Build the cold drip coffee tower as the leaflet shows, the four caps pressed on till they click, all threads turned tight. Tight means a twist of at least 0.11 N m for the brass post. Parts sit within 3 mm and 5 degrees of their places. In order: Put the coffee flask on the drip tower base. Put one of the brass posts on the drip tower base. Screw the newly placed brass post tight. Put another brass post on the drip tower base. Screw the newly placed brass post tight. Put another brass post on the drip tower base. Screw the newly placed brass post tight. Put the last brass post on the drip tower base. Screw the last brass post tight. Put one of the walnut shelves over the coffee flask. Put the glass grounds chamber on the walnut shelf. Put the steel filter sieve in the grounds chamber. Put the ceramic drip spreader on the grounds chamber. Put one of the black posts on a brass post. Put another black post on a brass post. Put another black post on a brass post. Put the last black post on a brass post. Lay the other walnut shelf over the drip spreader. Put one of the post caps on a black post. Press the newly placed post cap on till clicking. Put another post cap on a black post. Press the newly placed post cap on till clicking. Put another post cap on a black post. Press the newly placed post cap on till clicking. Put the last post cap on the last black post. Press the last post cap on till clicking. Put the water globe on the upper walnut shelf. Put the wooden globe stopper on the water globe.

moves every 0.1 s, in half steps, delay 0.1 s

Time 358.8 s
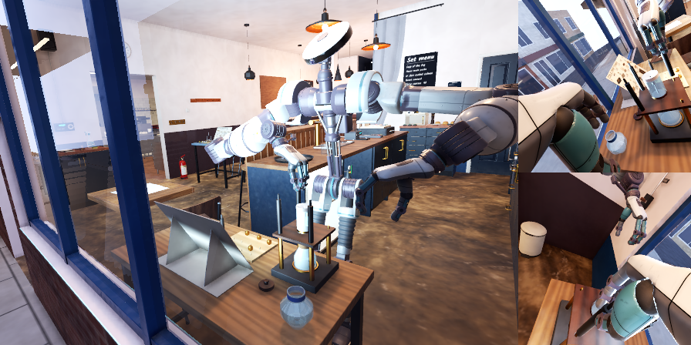C513 R534575507503600496547495412006t522545652i533571654m508571654e443549614 L577573424474596505594526480068t521486653i534398655m509398654e706506474

R502512499
R503512497
R501510498499500502500
R500510500
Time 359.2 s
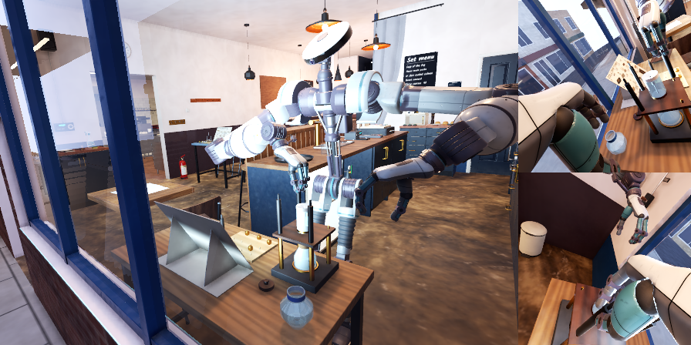C513 R534577507503600496547495412006t522545652i533571654m508571654e444550614 L577573424474596505594526480068t521486653i534398655m509398654e706506474

R500508500
R500508500
R500508500
R500508500
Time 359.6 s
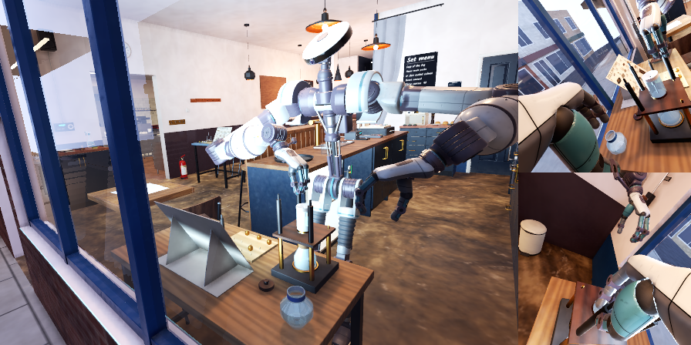C513 R534579506502600495547495412006t522545652i533571654m508571654e444551614 L577572424474596505594526480068t521486653i534398655m509398654e706506474

R500506500
R500504500
hold
hold
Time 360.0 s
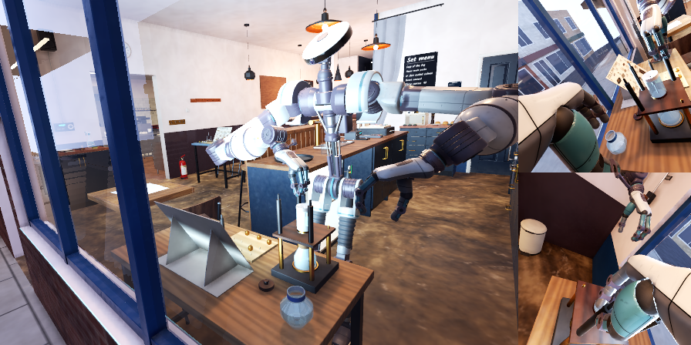C513 R534580506502600496547495412006t522545652i533571654m508571654e445551615 L577573424474596505594526480068t521486653i534398655m509398654e706506474

R500502500
R500506500t500511497i499495499m500494498
Rt500504499i500498499m500498499
Rt500499500i500500499m500501500
Ri500501500
